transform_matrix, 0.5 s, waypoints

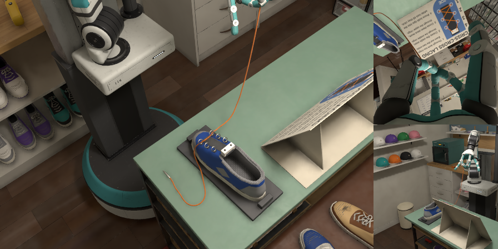R 540 242 436, 67 20 -72, 70 14 70, 2, tips 0 -8 134, 94 -30 143, 7 8 134, -6 7 134, -98 -32 141. Base. Camera 1087 -420 1114, -48 33 -81, 66 75 -8
matrix: -0.238 0.703 0.671 0.540 0.970 0.142 0.195 0.242 0.042 0.697 -0.716 0.436; gripper: 0.002; thumb: 0.000 -0.008 0.134; index: 0.094 -0.030 0.143; middle: 0.007 0.008 0.134; ring: -0.006 0.007 0.134; little: -0.098 -0.032 0.141
base: 0.000 0.000 0.000

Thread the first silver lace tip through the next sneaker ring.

matrix: -0.133 0.650 0.748 0.592 0.990 0.113 0.078 0.124 -0.034 0.751 -0.659 0.477; gripper: 0.000; thumb: 0.000 -0.002 0.130; middle: 0.003 0.003 0.130; ring: -0.003 0.004 0.131; little: -0.101 -0.033 0.139
